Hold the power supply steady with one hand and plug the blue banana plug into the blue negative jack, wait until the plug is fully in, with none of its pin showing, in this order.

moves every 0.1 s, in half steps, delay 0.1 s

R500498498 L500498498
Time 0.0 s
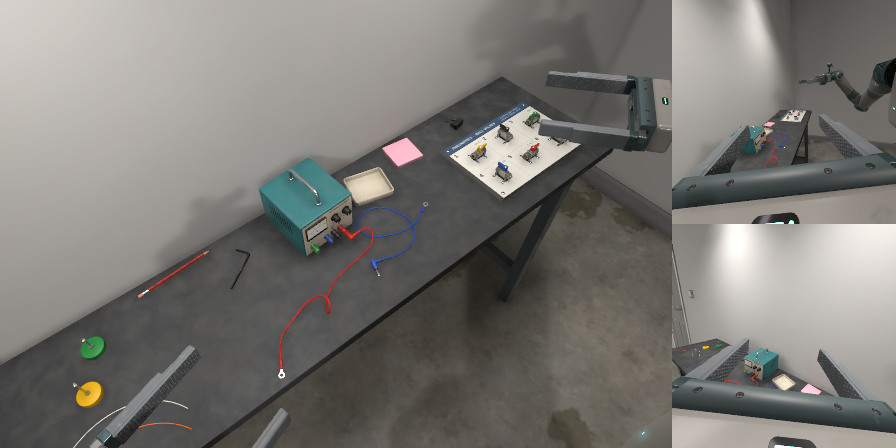C553 R576624404406507534535506594128e691680352 L464631295555507583583494445128e457683184

R495502495503498497500 L501500504
R486508491504496493500 L500502516497500497500
R463520482510492482500 L499508541493500494500
R437534472517486469500 L497514567488498489500
R412550462524478456500 L496520593485498486500
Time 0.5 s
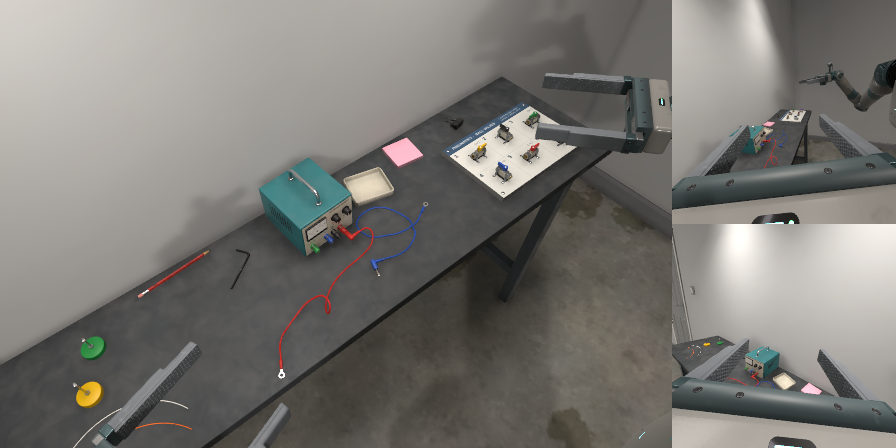C553 R574625403406510533533503594128e692678354 L464631298555508583583492445128e456682186

R395562454528470447500e507348614 L496524612481496484500
R407560457527470451500e505338608 L497522606483496486500
R432546466521476462500 L499516580486496489500
R458532476514482474500 L499510551490498492500
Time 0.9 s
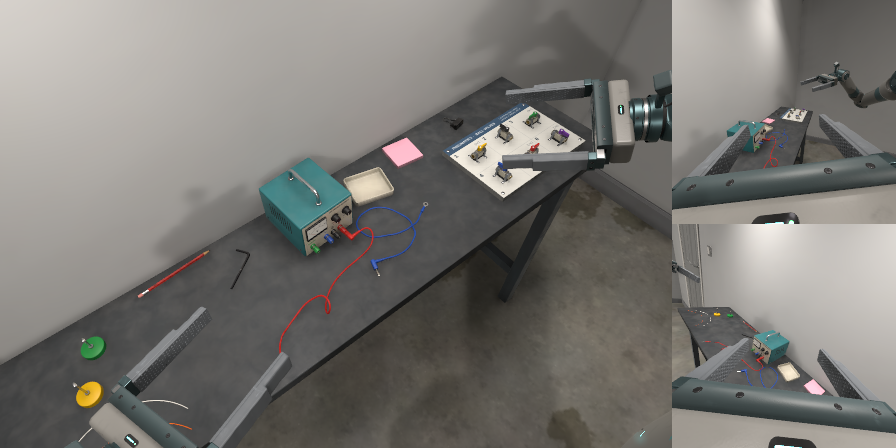C553 R559634397407529523519484597128e693659369 L463635313555511583583481447128e451680196

R471522481510486482500 L501506533493498494500
R475518482507488485500 L500506529495498497500
R475518484507488485500 L500506529495498497500
R476516489507490487500 L499506531495498497500
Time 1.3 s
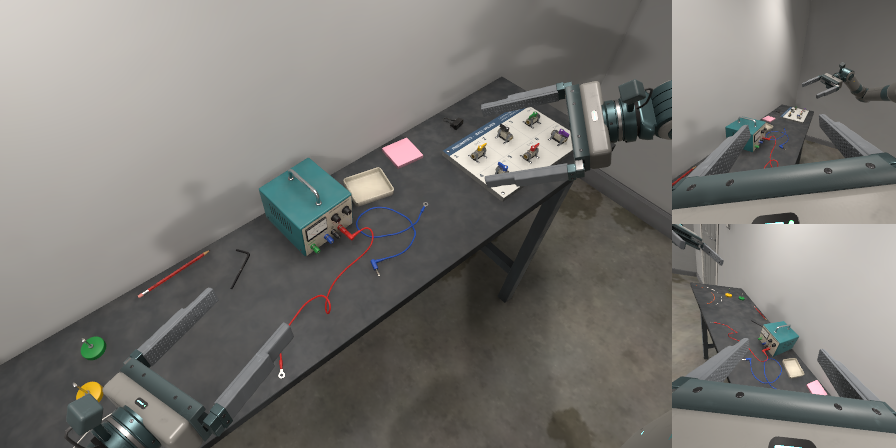C553 R553638394410539517508475597128e693644377 L463636321555512583582475449128e449680202

R478516489507490487500 L500506529495498495500
R478518489509490486500 L500506529495498495492
R470522485510484482500 L500508537493498494500
R461530481513478478500e405578551 L498510547490498492500
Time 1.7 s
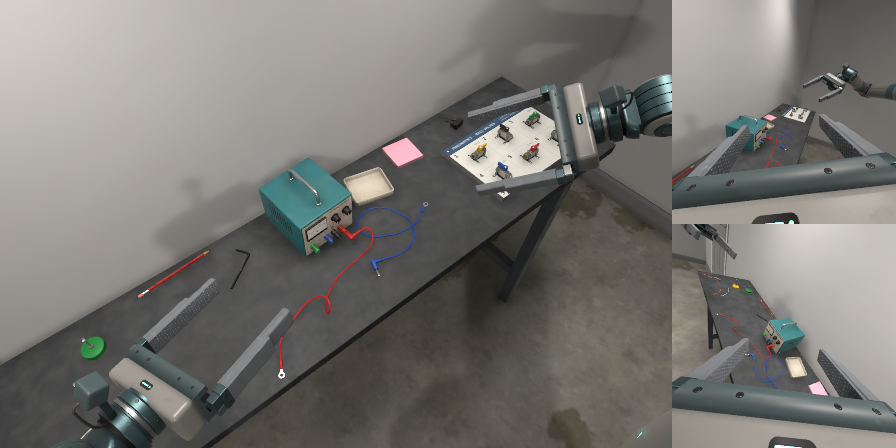C553 R549641393412545514501471596128e691633382 L463638326555514583582471451121e448679206

R452534475514474474500e383602556 L498512557488498491500
R448540474514470472487e361598555 L496514563488496489484
R438548468518462465500e343582560 L497518577485496486500
R426560463522450458479e322558563 L499524596479494483485
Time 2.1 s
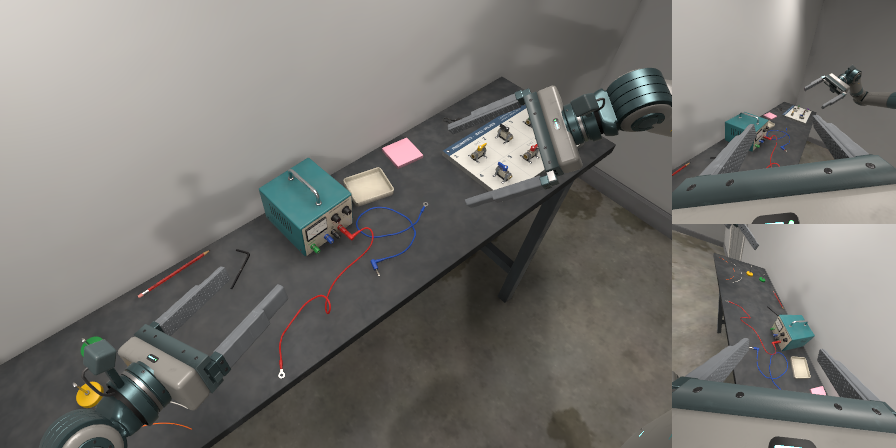C553 R543647390417555507485465593123e676645390 L462639334555516582581465453104e446678213

R419570459524438454500e308536560 L497528614476494480500
R417574459523432452486 L497534624472492477485
R422576462521428453500 L496536628471490475500
R430574464518426457487 L499536627469488475485
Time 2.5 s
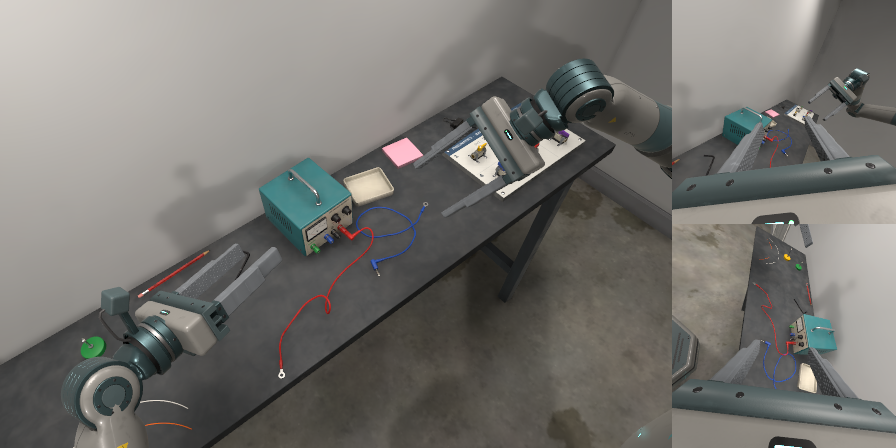C553 R531657385432573492451463579088e648653399 L462644350554520581578451460074e445676227

R438574468513422460500 L499536627469488475500
R445574471511420461486 L501538625467486474484
R450572477506420464500 L500540627463486471500
R455572480501418467487e361472500 L501544625462484469495
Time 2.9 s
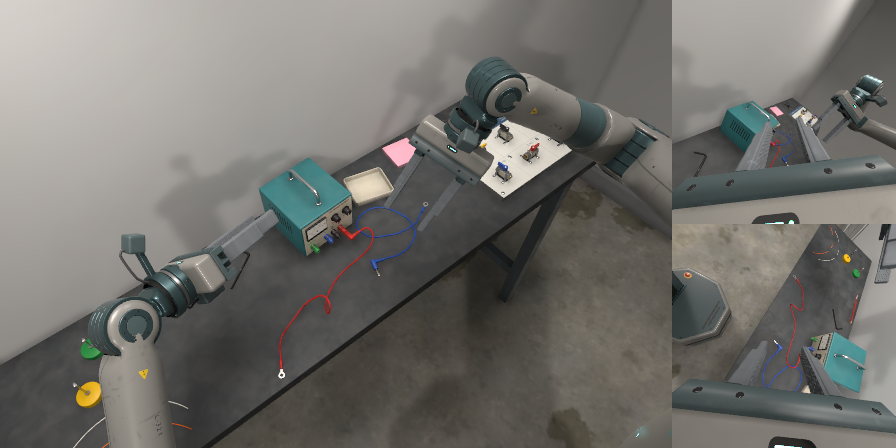C553 R520669380457587475417473549061e622653402 L461650370554526580571435473043e445673244

R463570484494418470500e375452501 L501546625458480466500
R468568487490418471492e379428502 L502550621455478463500
R475566492485420474500e380424496 L505552616449474460500
R480564498483422476500e378428485 L507556608448470458500
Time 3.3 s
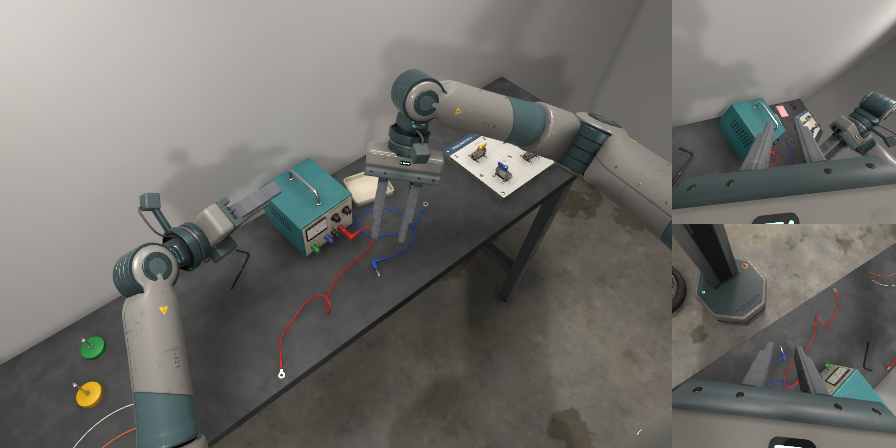C553 R513681378487591461401489507040e602647403 L461657390552534578560420495038e448667261

R483564502485438482500e394454479 L509554590453472463500
R484562507490460490500e417480477 L509550570461476471500
R486554507e449504481 L508540547475484482500
R490542506498492500500 L510530529
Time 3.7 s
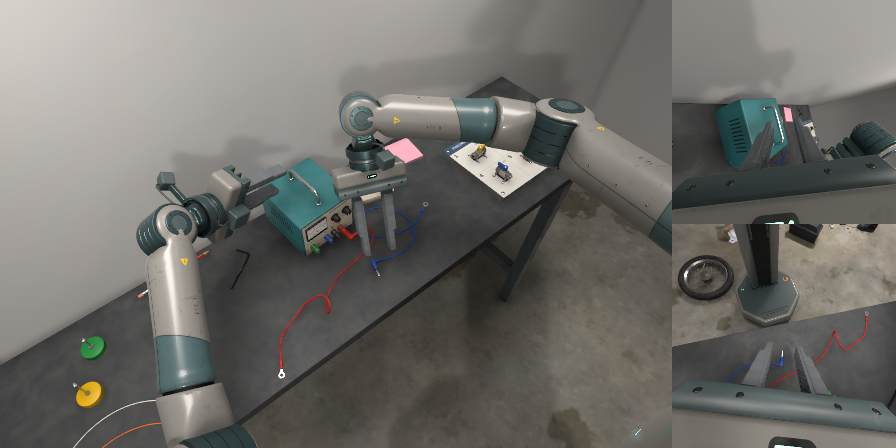C553 R510691378514587453404500472040e586638400 L462666406550543575540412523038e453660276

R495526503 L507518516
hold
R500504500502500500500
hold
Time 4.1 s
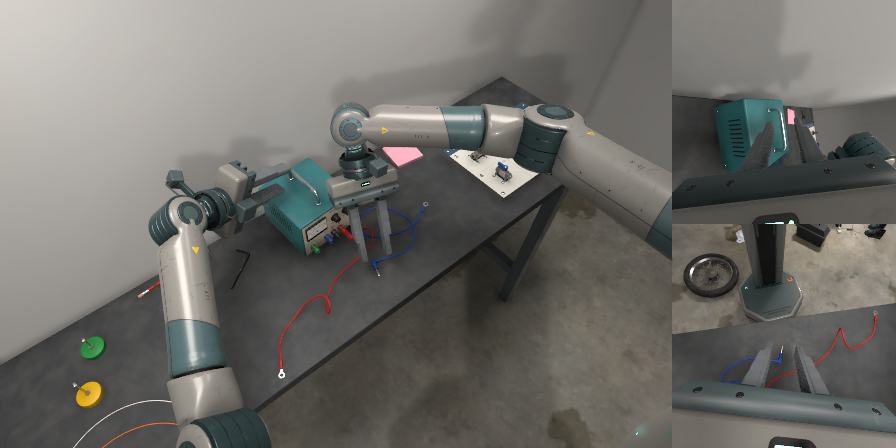C553 R509697379516586452405500468040e583640399 L463670410549545575536412530038e455659280

R500498498
hold
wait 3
R501496496 L501496494
L503494495
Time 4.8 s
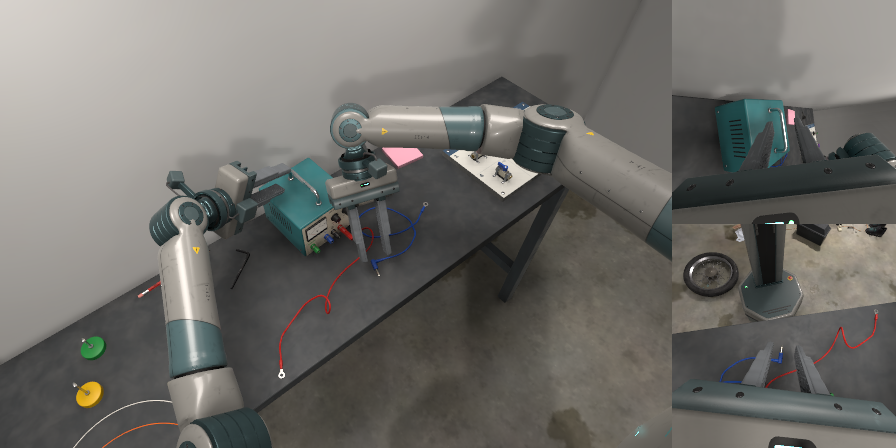C553 R509697379516587453405500468040e583640399 L463670410549545575536412530038e455659280

R503496497
R503496497
hold
hold
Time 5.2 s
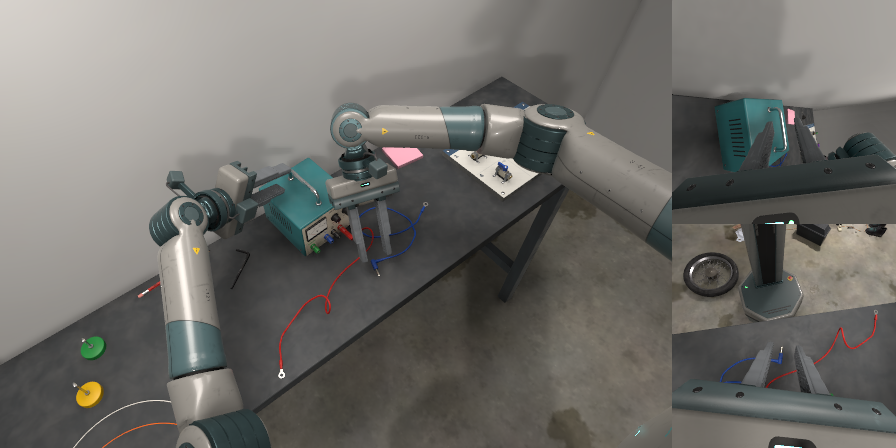C553 R509697379516587453405500468040e583640399 L463670410549545575536412530038e455659280

R502504498500500500495 L504502501500500500494
R502512500500500500484 L507506508500500500482
R504526501 L515516518
R504538501500500500494 L521522527
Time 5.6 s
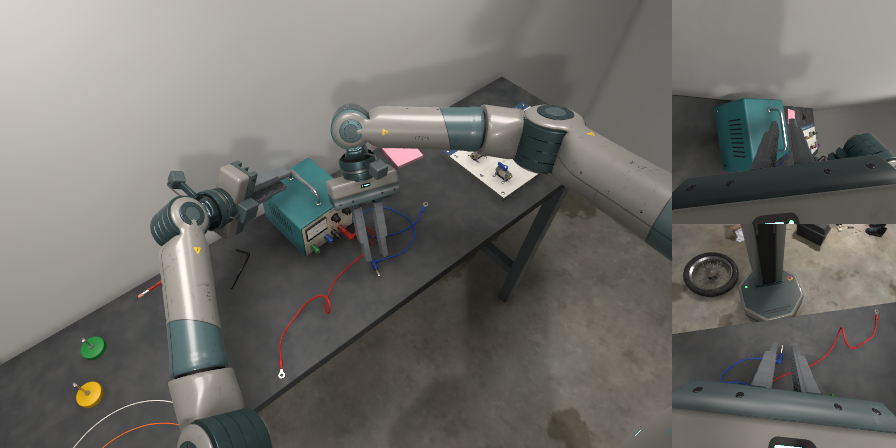C553 R509698379516587453405500468024e583640399 L464671410549545575536412530020e456659280

R504546501 L525526534
R504548501 L527526537
R502542500 L521522533
R502534500 L521518527
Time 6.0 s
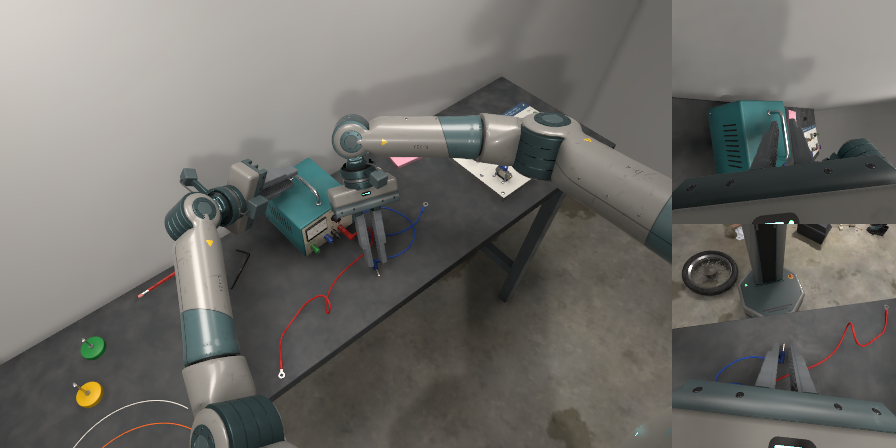C553 R509705379516586452405500468018e583643398 L467675416549545575536412530020e459659284

R500524498 L515512518
R500516498 L512508511
R500508498
hold
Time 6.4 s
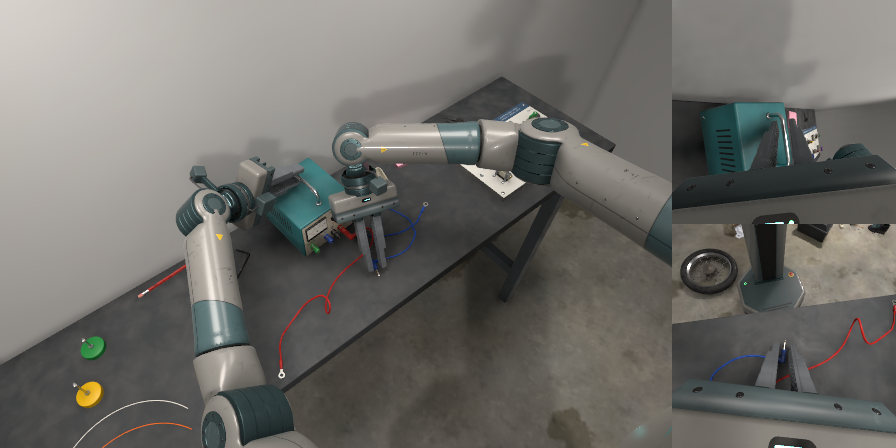C553 R509709379516587453405500468018e583646397 L469677419549545575536412530020e462659288

hold
hold
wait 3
R501498496500500500482 L500498498500500500480
hold
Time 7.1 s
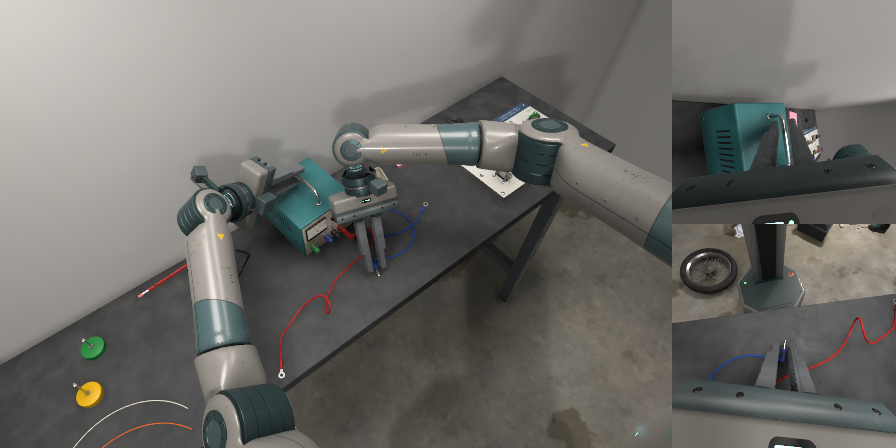C553 R509709380516587453405500468018e583646397 L469678420549545575536412530020e462659288

hold
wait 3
R503488497 L503498497502500500500
R503474495500504500500 L503500497
R504458493500522500500 L503504497
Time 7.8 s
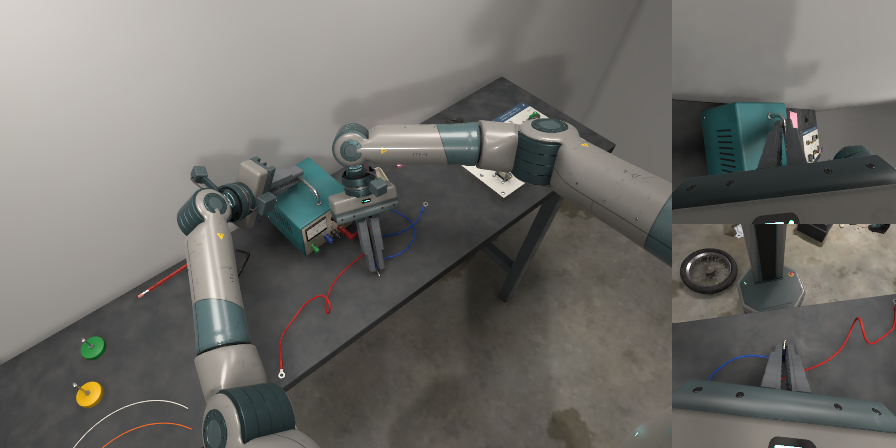C553 R509709379516587453405500468008e583646397 L469678420549546574536412531008e462659289

R504446491500544500500 L503508497
R503442488500566500500 L502510498
R500442490500582500500 L502514498
R495448493498590502500
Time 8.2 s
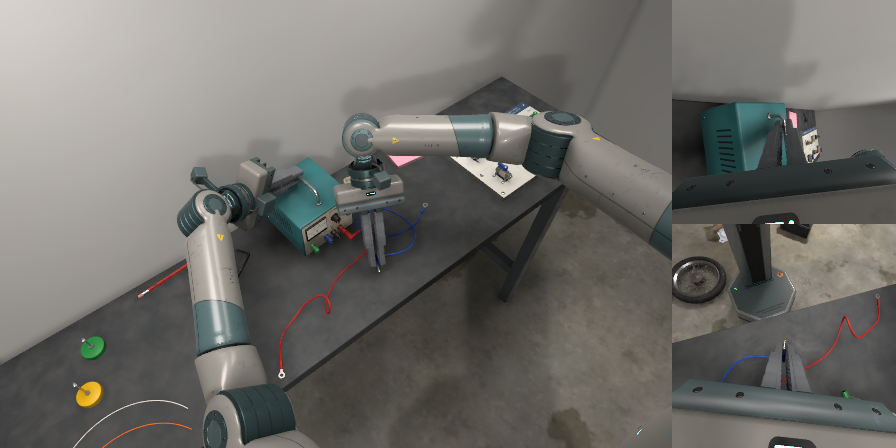C553 R509702378507587451401500486008e589644400 L469678420549545575535411530008e463659288

R491456494498594502500
R486464497498594502500
R482472498498594502500
R480478500498594502500
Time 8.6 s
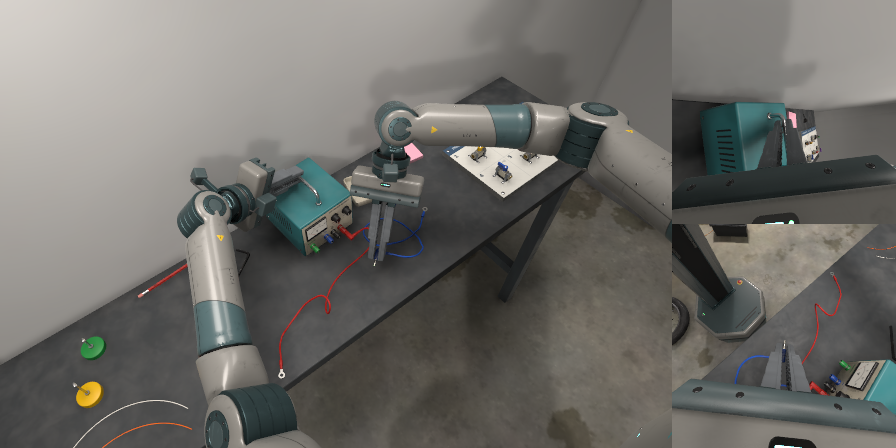C553 R508695377483587454406500534008e604644404 L469678420549544575535411530008e463659289

R477486501498596502500
R477492503498596502500
R476498505498596502500
R476504507498594502500
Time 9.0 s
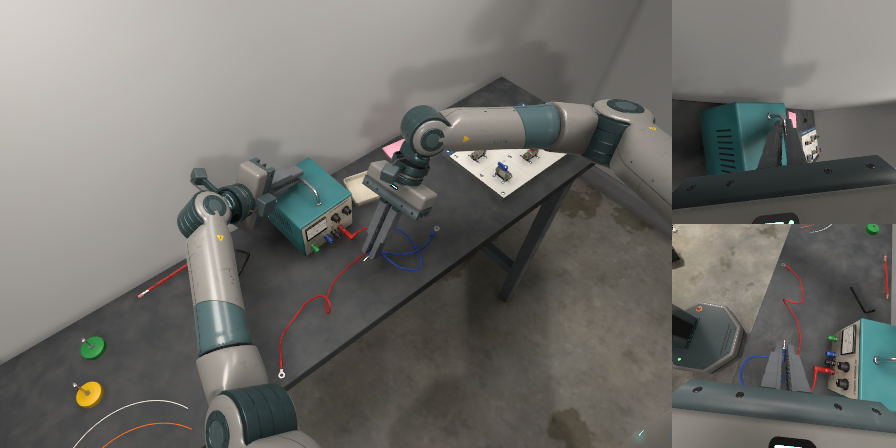C553 R505693378462587468435500576008e615644405 L469678420549544575534411530008e463659289

R474510508500594502500
R473514510500594500500
R473516510500596500500e461522491
R473518512500596500500
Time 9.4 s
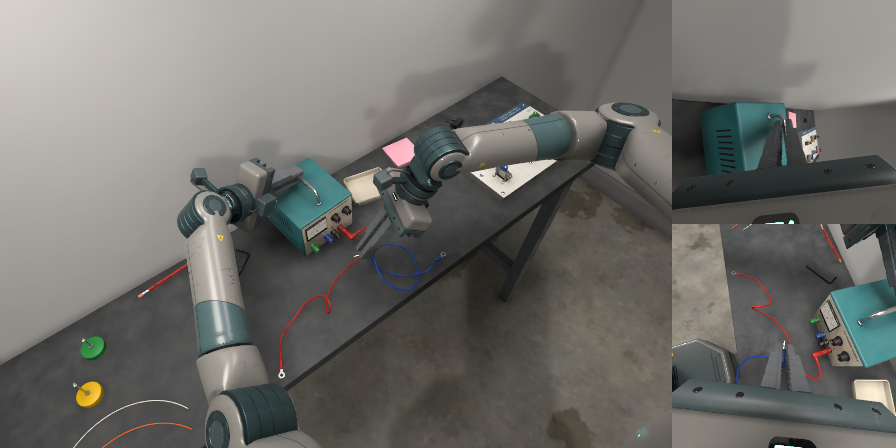C553 R501695379451587490479500598008e616646405 L469678420549544575534411530008e463659289

R474520515500596502500
R476522515500596502500
R476520515500596502500
R478518516502592500500
